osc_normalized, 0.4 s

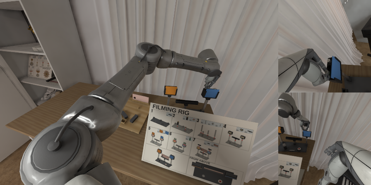R 649 -147 320, -10 28 -95, 98 21 -4, 104, tips 9 -10 133, 25 112 135, 7 113 135, -11 113 131. L 873 195 230, 7 9 -99, -94 33 -4, 1, tips 16 -37 134, 17 -61 136, 7 -48 67, -11 -47 60. Base. Head 46 33. Camera 124 69 586, 58 61 -55, 72 -69 0

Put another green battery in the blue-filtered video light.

[0.000, 0.000, 0.000, 0.000, 0.000, 0.000, -1.00, 0.000, 0.000, 0.000, 0.000, 0.000, 0.000, 0.000, 0.000, 0.000, 0.000, 0.000, 0.000, -0.010, 0.001, -0.003, 0.000, 0.000, 0.000, 1.00, 0.000, 0.000, 0.000, 0.000, 0.000, 0.000, 0.000, 0.000, 0.000, 0.000, 0.000, 0.000, 0.000, 0.000, 0.000, 0.000, 0.000]
